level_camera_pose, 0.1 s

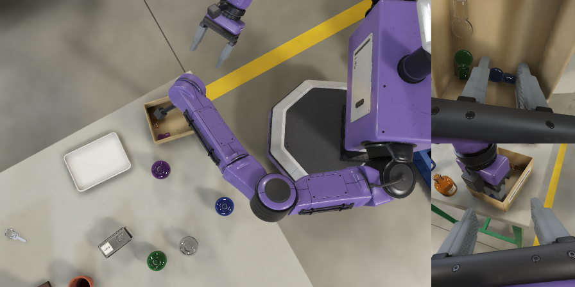R -29 1114 382, -46 57 -68, -83 0 56, 72. L -76 1248 260, 0 100 1, -27 0 96, 37. Camera 1265, -1 99 13, 100 1 0
R493779346454557432417500556072 L481812315500600501473500596037

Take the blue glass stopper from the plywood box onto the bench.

L481812315500600501473499596033
